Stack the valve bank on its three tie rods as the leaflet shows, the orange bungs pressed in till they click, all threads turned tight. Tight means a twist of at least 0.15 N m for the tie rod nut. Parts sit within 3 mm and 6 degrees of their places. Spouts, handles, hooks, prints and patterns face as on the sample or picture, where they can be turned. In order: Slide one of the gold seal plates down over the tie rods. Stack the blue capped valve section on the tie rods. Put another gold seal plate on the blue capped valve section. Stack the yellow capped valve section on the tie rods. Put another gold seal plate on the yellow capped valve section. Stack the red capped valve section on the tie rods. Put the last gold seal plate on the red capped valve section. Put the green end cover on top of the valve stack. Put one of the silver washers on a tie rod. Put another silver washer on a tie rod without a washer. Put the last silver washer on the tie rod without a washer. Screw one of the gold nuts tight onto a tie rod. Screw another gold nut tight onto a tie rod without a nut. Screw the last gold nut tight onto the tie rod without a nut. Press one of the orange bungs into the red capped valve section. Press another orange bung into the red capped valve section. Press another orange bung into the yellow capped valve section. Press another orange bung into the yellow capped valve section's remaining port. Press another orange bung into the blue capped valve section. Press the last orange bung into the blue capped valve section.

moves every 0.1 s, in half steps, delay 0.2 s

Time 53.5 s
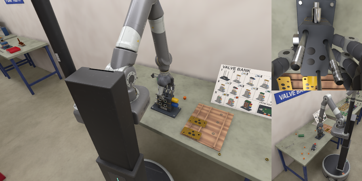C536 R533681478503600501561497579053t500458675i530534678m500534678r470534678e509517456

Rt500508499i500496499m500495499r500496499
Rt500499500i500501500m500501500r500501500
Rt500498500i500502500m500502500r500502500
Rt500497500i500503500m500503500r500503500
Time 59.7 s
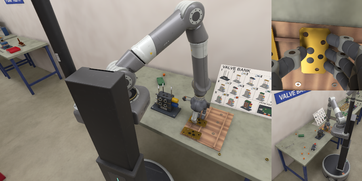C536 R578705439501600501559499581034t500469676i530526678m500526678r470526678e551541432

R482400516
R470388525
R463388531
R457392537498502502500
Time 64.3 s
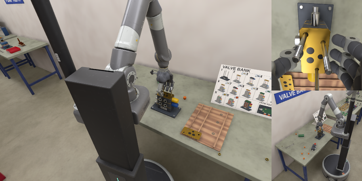C536 R531676480501600500561499579053t500461676i530537678m500537678r470537678e506514454

hold
R500482500t500491500i500509500m500509500r500509500
R498458500t500485500i500515500m500515500r500515500
R496430500i500514500m500514500
R490412502500498500500
R470406509500494500500
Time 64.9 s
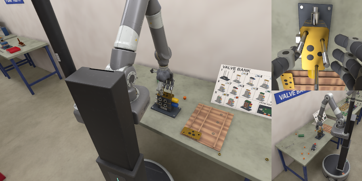C536 R531671481501600500561499579067t500454676i530544678m500545678r470545678e504511451

R448412517498490500500
R420442529498488500500
R401478536500488500500
R395510540500488502500
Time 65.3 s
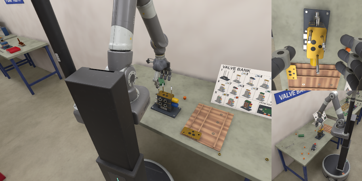C536 R525651482502600501558498581083t500446676i530552678m500552678r470552678e491501437

R395528538500488502500
R397544538500486502500
R401552536500486502500
R403558536500488500500
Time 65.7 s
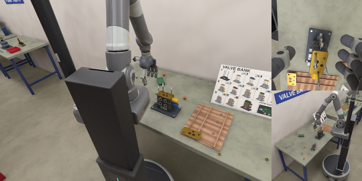C536 R502651491502600501550498586084t500446676i530553678m500553678r470552678e483500438

R407564534502488500500
R409568532502486502500
R413570532502486502500
R416574529502488502500
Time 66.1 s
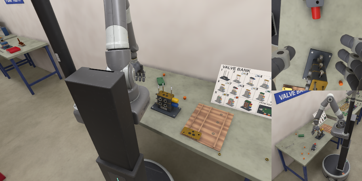C536 R481664499502600501541498591084t500446676i530553678m500553678r470552678e475507454

R416578529502488502500
R422580527502490500500
R434578523504492500500
R456560515
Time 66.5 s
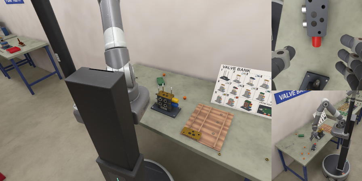C536 R461681505501600501532499595084t500446676i530553678m500553678r470552678e464519470

R480538508502498502500
R494516504
R500504500
hold
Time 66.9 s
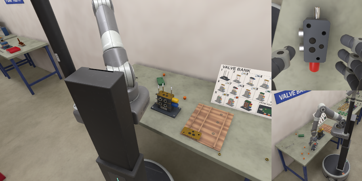C536 R451694509501600502528497596084t500446676i530553678m500553678r470552678e455531479

hold
hold
hold
R502500500
hold
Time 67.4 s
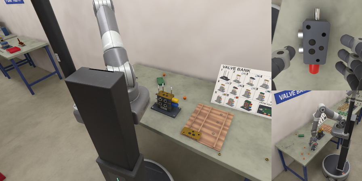C536 R451695509501600503528497596084t500446676i530553678m500553678r470552678e455531479

R502500500
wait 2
R500518500t500505500i500495500m500495500r500495500
R500536500
R500540502t500505500i500495500m500495500r500495500
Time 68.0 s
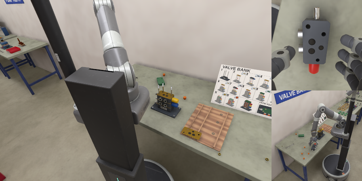C536 R451695509501600503528497596084t500446676i530552678m500553678r470552678e456531479

R500534502t500505500i500495500m500495500r500495500
R500526498t500505500i500495500m500495500r500495500
R500516498t500505500i500495500m500495500r500495500
R500506500t500505500i500495500m500495500r500495500
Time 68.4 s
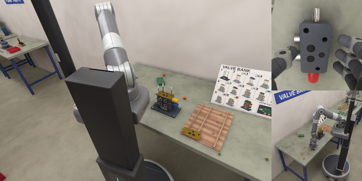C536 R451704510501600502528498596072t500451676i530546678m500546678r470546678e454538484

Rt500505500i500495500m500495500r500495500
Rt500505500i500495500m500495500r500495500
Rt500499500i500495500m500495500r500495500
Ri500495500m500495500r500495500
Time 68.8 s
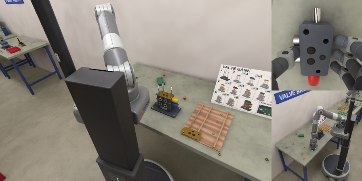C536 R451705509501600503528497596061t500456676i530541678m500541678r470540678e454540485

Ri500495500m500495500r500495500
Ri500495500m500495500r500495500
Rt500505500i500498500m500498500r500498500
Rt500518497i500493498m500493498r500493498
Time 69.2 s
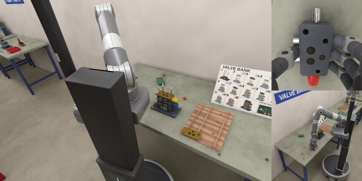C536 R451705510501600503528497596057t500455676i530535678m500535678r470535678e454540485

Rt500529493i500488497m500488497r500488497
Rt500531491i500485496m500485496r500485496
Rt500531491i500483496m500483496r500483496
hold
R502490502
R502478500
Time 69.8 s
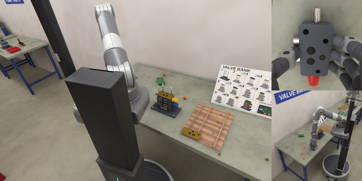C536 R451705509501600503528497596053t500458675i530534678m500534678r470534678e454540485

R500458500
R502436500
R512402496500504500500
R524380492498508500500
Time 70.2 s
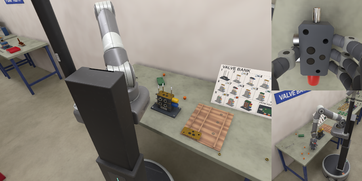C536 R451700510501600503528497596053t500458676i530534678m500534678r470534678e455537483

R540376483498510500500
R556384477498512498500
R572394473500514498500
R583402469500514500500
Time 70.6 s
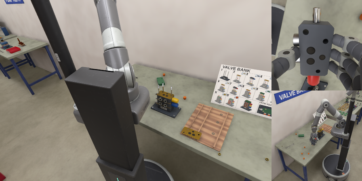C536 R458676507501600503534497594053t500458676i530534678m500534678r470534678e461518468

R593414464498514500500
R601424462498514500500
R605436460498514498500
R609444460498514498500
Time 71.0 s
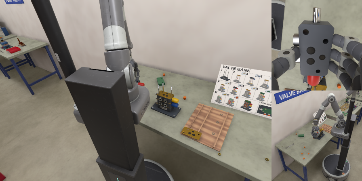C536 R477656500501600503544497590053t500458676i530534678m500534678r470534678e472504448

R613452458498514500500
R615460458498514500500
R617468456498514498500
R619476456500512498500
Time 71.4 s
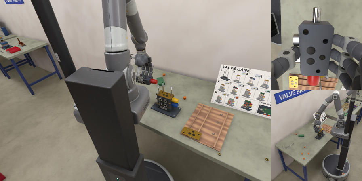C536 R501645491501600503553497585053t500458676i530534678m500534678r470534678e479498433

R617490458500510498500
R605504460498508498500
R568510475
R530510489
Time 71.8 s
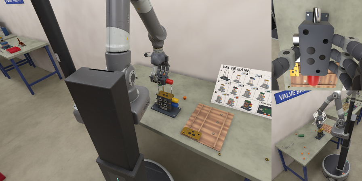C536 R526643481501600503560497580053t500458676i530534678m500534678r470534678e485497429

R504504498
R498498500
hold
hold
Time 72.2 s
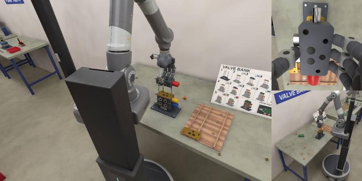C536 R533646478501600502561497579053t500458676i530534678m500534678r470534678e490499432

hold
hold
R498494498
R498494498
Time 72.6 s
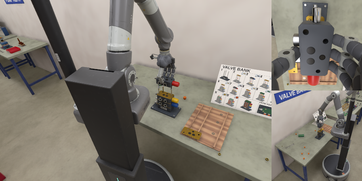C536 R533646479502600502561497579053t500458676i530534678m500534678r470534678e489499432

hold
hold
R498498500498500498500
R498506500
R498512498
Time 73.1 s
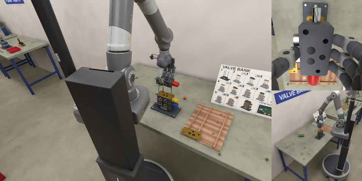C536 R533646478502600502561497579053t500458676i530534678m500534678r470534678e489499432

R500514498
R500512498
R500512500
R500524500
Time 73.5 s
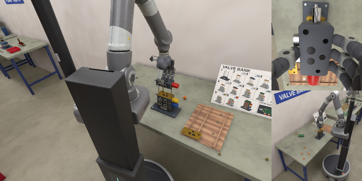C536 R532649478502600501561497579053t500458676i530534678m500534678r470534678e491500435

R500538500
R500554500
R498564500
R498552498
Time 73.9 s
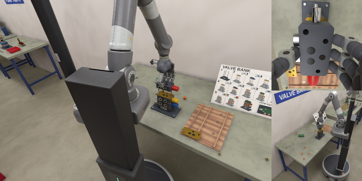C536 R533656478502600501561498579053t500458676i530534678m500534678r470534678e494503440

R498530500
R498512498
R498504498
hold
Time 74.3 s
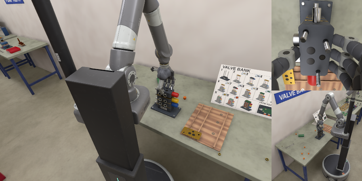C536 R533669478502600501561498579053t500458676i530534678m500534678r470534678e501509449

R500496500
hold
hold
R500500500t500516497i500492498m500491498r500491498
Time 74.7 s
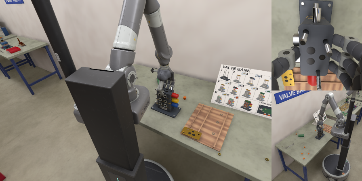C536 R532670478503600501561497579053t500458676i530534678m500534678r470534678e502510450

Rt500501500i500499500m500499500r500499500
R500498500t500499500i500501500m500502500r500502500
Rt500498500i500503500m500503500r500503500
Rt500497500i500504500m500504500r500504500
Rt500493500i500511500m500510500r500510500
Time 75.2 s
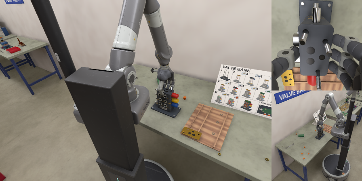C536 R533670478503600502561497579057t500456676i530535678m500535678r470535678e502510450

Rt500492500m500510500r500510500
Rt500496500
Rt500501500
Rt500502500
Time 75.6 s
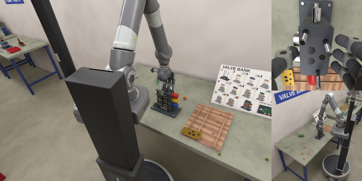C536 R533670478503600501561497579070t500450676i530544678m500544678r470544678e502510450

hold
hold
R498480500t500502500i500499500m500499500r500499500
R500456498t500511498i500494499m500494499r500494499
R504430490t500503500i500498500m500498500r500498500
